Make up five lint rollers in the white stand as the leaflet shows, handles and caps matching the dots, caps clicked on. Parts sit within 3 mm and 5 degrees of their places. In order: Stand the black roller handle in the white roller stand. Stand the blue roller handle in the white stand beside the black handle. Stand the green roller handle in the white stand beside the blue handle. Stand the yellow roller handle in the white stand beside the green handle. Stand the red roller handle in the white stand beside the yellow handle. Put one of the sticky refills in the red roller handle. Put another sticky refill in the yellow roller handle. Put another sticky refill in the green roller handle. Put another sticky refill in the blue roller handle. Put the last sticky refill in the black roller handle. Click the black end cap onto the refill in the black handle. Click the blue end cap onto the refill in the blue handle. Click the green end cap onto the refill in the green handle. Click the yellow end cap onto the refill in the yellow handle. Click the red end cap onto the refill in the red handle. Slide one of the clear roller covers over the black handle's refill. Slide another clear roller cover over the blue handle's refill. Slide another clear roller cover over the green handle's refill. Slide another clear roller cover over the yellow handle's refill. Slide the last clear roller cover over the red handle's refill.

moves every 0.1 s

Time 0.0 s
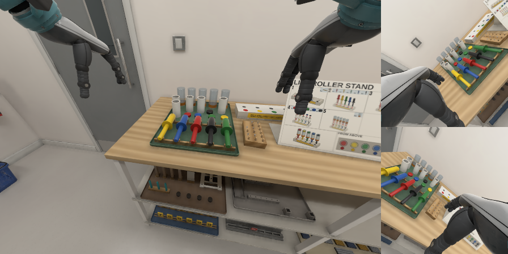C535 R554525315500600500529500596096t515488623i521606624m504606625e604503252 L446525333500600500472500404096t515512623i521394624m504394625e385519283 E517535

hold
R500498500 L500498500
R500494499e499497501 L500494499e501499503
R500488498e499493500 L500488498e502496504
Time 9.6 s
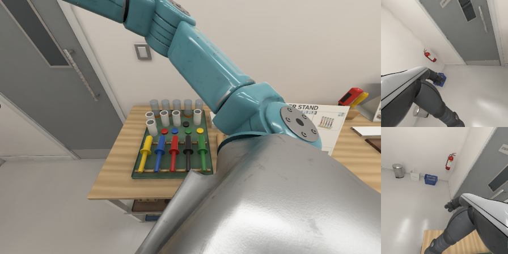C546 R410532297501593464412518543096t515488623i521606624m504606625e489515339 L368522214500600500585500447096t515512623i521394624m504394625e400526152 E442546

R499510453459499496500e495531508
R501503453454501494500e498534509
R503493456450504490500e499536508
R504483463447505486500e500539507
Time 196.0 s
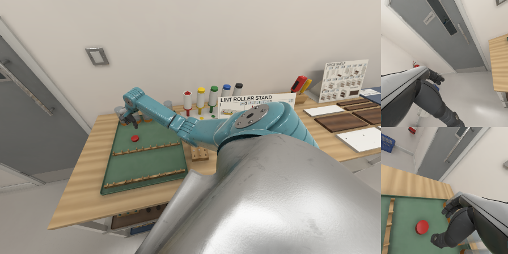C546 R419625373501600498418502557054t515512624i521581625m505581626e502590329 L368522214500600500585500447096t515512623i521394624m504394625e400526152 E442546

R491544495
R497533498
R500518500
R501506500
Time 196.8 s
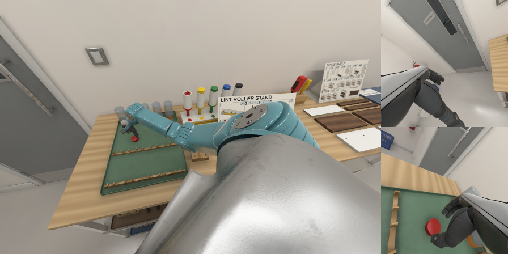C546 R417639372501600499418501557054t515512624i521581625m505581626e501593325 L368522214500600500585500447096t515512623i521394624m504394625e400526152 E442546

R498522503
R499525502
R499521501501500500500
R500513499
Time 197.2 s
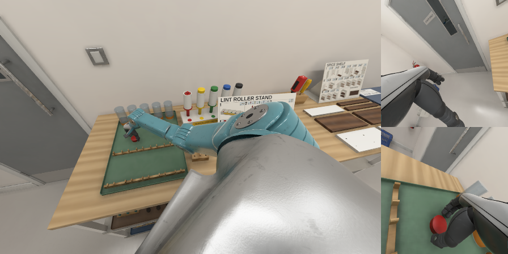C546 R416648373500600499419500558054t515512624i521581625m505581626e499593324 L368522214500600500585500447096t515512623i521394624m504394625e400526152 E442546

hold
hold
Rt500503500i500497500m500497500
Rt500509500i500492500m500491500
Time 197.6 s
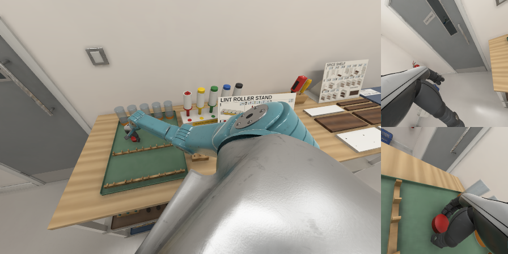C546 R416650372500600500419500558051t515513624i521580625m505580626e499593324 L368522214500600500585500447096t515512623i521394624m504394625e400526152 E442546

Rt500512500i500488500m500488500
Rt500511500i500488500m500488500
Rt500501501i500499500m500494500
Rt500505499i500496499m500499499
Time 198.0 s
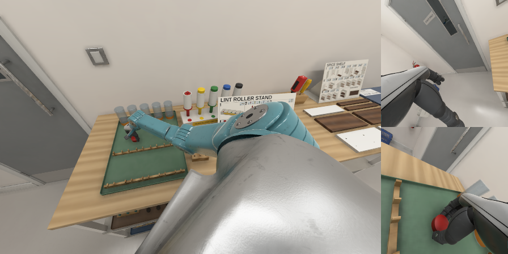C546 R416649372500600500419500558038t515518625i521572626m504570626e499593324 L368522214500600500585500447096t515512623i521394624m504394625e400526152 E442546

Rt501520495i499489497m500496497
Rt503532490i499481494m500492496
Rt503533489i499479493m500489496
Rt503533489i499477493m500487496
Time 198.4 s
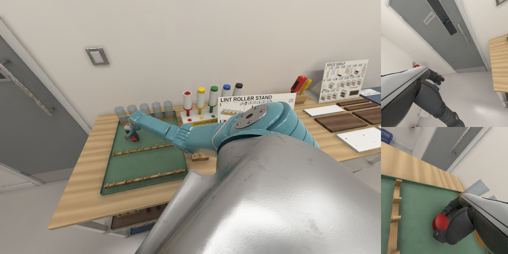C546 R416650372500600500419500558034t515522624i521571625m504571625e499593324 L368522214500600500585500447096t515512623i521394624m504394625e400526152 E442546

hold
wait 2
R500487501
R500473501
R502459501
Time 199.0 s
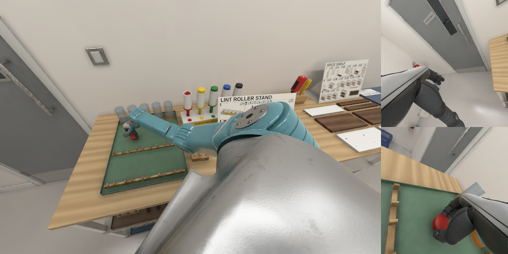C546 R416646373500600500419500558034t515522624i521571625m504570625e500593325 L368522214500600500585500447096t515512623i521394624m504394625e400526152 E442546

R503450502
R506446504
R509446505
R515448508
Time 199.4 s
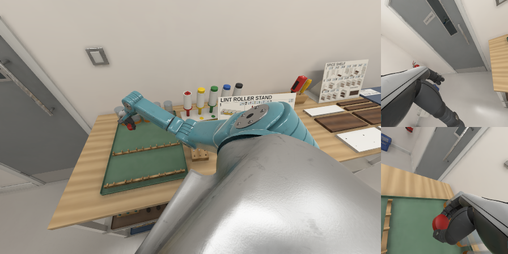C546 R419622374500600500419500558034t515522624i521571625m504570625e502590329 L368522214500600500585500447096t515512623i521394624m504394625e400526152 E442546

R520450511
R528456515
R535463519
R542473523
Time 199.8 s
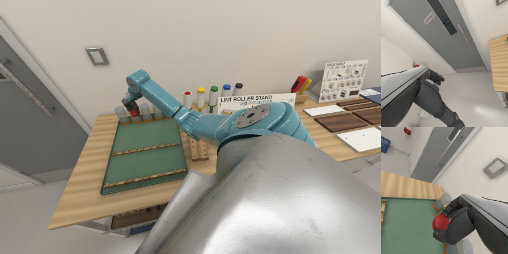C546 R428605379500600500419500558034t515522624i521571625m504570625e508586336 L368522214500600500585500447096t515512623i521394624m504394625e400526152 E442546

R546482524
R548487525
R548488525
R548489525
